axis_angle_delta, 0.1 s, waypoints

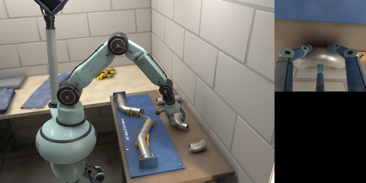R 514 -230 17, 26 -6 -97, 65 75 13, 48, tips 0 -31 147, 26 13 147, -32 18 147. Base. Camera -200 -1234 861, 38 80 -46, 90 -44 -4

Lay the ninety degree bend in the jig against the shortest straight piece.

position: 0.1 -0.1 0.0; rotation: -0.14 0.18 -0.97 0.7; gripper: 1.7; thumb: 0.0 1.2 -0.5; index: -1.7 -0.6 -0.8; middle: 2.3 -1.4 -1.0
base: 0.0 0.0 0.0
